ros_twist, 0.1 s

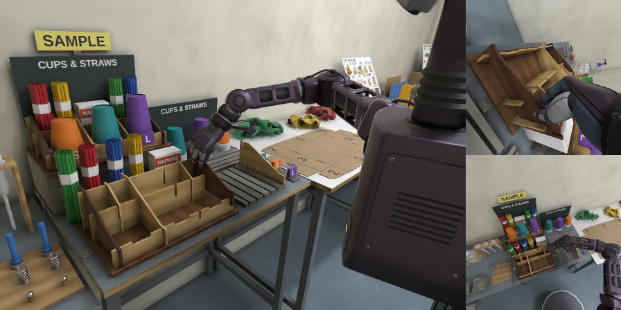R 542 -203 97, 38 -12 -92, 12 99 -8, 1, tips 13 30 104, 18 44 106, 3 43 104, -10 39 102, -23 40 92. Base. Camera 116 448 452, 41 -82 -39, -88 -47 5

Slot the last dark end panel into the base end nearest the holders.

twist: {linear: {x: 0.008, y: 0.006, z: -0.057}, angular: {x: 0.00, y: 0.00, z: 0.00}}
gripper: {position: 0.000}
thumb: {thumb_x: 0.000, thumb_y: 0.000, thumb_z: 0.000}
index: {index_x: 0.000, index_y: 0.000, index_z: 0.000}
middle: {middle_x: 0.000, middle_y: 0.000, middle_z: 0.000}
ring: {ring_x: 0.000, ring_y: 0.000, ring_z: 0.000}
little: {little_x: 0.000, little_y: 0.000, little_z: 0.000}
cmd_vel: {linear: {x: 0.000, y: 0.000}, angular: {z: 0.00}}
